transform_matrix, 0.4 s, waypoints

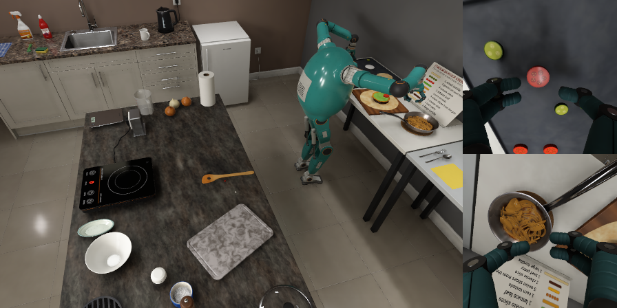R 409 -377 1051, 20 -6 -98, -61 77 -17, 26, tips 0 -22 129, 12 21 131, -12 21 131. L 362 445 911, 1 0 -100, 100 -8 1, 50, tips 0 34 131, 12 -33 132, -12 -33 131. Base. Camera -1049 -1829 2151, 11 71 -69, 99 -16 0
right matrix: -0.767 -0.610 0.199 0.409 -0.631 0.773 -0.062 -0.377 -0.116 -0.174 -0.978 1.051; gripper: 0.026; thumb: 0.000 -0.022 0.129; index: 0.012 0.021 0.131; middle: -0.012 0.021 0.131
left matrix: 0.081 0.997 0.007 0.362 0.997 -0.081 0.001 0.445 0.002 0.007 -1.000 0.911; gripper: 0.050; thumb: 0.000 0.034 0.131; index: 0.012 -0.033 0.132; middle: -0.012 -0.033 0.131
base: 0.000 0.000 0.000

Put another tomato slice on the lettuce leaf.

right matrix: -0.767 -0.610 0.199 0.409 -0.631 0.773 -0.062 -0.377 -0.116 -0.173 -0.978 1.051; index: 0.012 0.020 0.130
left matrix: 0.079 0.997 0.007 0.363 0.997 -0.079 0.004 0.444 0.005 0.007 -1.000 0.863; index: 0.012 -0.032 0.132; middle: -0.012 -0.033 0.132
